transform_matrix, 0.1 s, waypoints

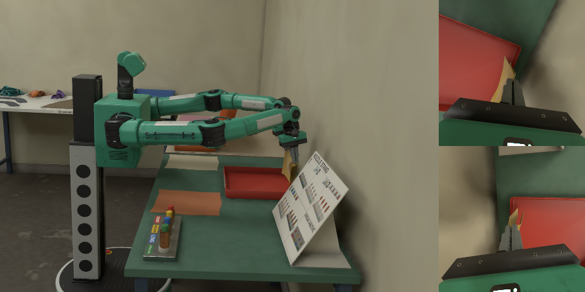R 823 -190 169, 21 0 -98, -96 -18 -20, 2. L 822 21 166, 20 -1 -98, 96 18 20, 2. Base. Camera 433 -2031 713, 3 97 -26, 100 -2 5
right matrix: 0.180 -0.962 0.206 0.823 -0.983 -0.185 -0.005 -0.190 0.043 -0.202 -0.978 0.169; gripper: 0.002
left matrix: -0.173 0.964 0.202 0.822 0.984 0.179 -0.010 0.021 -0.045 0.197 -0.979 0.166; gripper: 0.002
base: 0.000 0.000 0.000

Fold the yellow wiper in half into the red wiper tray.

right matrix: 0.179 -0.965 0.192 0.823 -0.983 -0.183 -0.002 -0.190 0.037 -0.188 -0.981 0.169
left matrix: -0.174 0.967 0.188 0.822 0.984 0.179 -0.011 0.021 -0.044 0.183 -0.982 0.166; gripper: 0.000
base: 0.000 0.001 0.000
